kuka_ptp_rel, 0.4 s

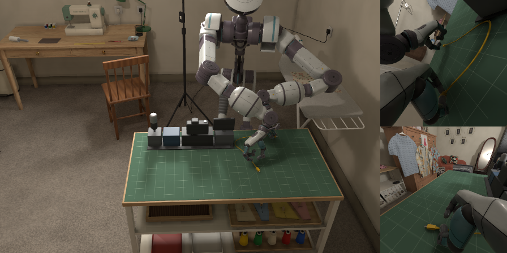R joints 107 -2 -113 70 -132 87 -17, 848 148 37, 46 17 -87, 35 -94 0, 9, tips 24 37 133, 26 79 135, 8 54 93. L joints 76 54 -83 127 10 -99 64, 595 261 28, 5 50 -86, -100 -2 -7, 0, tips 24 -44 133, 27 -71 135, 9 -56 77. Torso joints 469. Base. Camera 2355 51 1319, -80 -14 -58, -17 99 -1

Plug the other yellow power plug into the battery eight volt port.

R: PTP_REL {A1 -4.66, A2 -2.17, A3 5.12, A4 -7.70, A5 -5.31, A6 -0.52, A7 -5.24}
R: GRIP(8.9)
L: PTP_REL {A1 0.05, A2 0.04, A3 0.04, A4 0.01, A5 0.05, A6 0.03, A7 -0.03}
L: SET_middle({middle_x 0.0, middle_y 0.6, middle_z 1.2})
